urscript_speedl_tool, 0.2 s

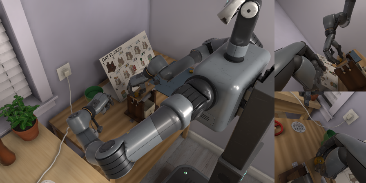R -3 900 913, 0 100 -1, -100 0 8, 16, tips 14 31 122, 25 63 123, 6 65 124, -13 40 60. L -128 845 791, 33 74 58, -36 67 -65, 0, tips 23 -44 80, 24 -48 124, 6 -44 75, -13 -40 67. Base. Camera 1090, 0 69 72, 100 0 0

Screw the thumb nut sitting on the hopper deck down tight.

speedl(in_tool([-0.002, -0.002, -0.001, 0.00, 0.01, 0.26]), a=5) # right
rq_move(251) # right
set_thumb([0.000, 0.000, 0.000]) # right
set_index([0.000, 0.000, 0.000]) # right
set_middle([0.000, 0.000, 0.000]) # right
set_ring([0.000, 0.005, -0.007]) # right
speedl(in_tool([0.000, 0.000, 0.000, 0.00, 0.00, 0.00]), a=5) # left
rq_move(255) # left
set_thumb([0.000, 0.000, 0.000]) # left
set_index([0.000, 0.000, 0.000]) # left
set_middle([0.000, 0.000, 0.000]) # left
set_ring([0.000, 0.000, 0.000]) # left
set_base([0.000, 0.000, 0.00])
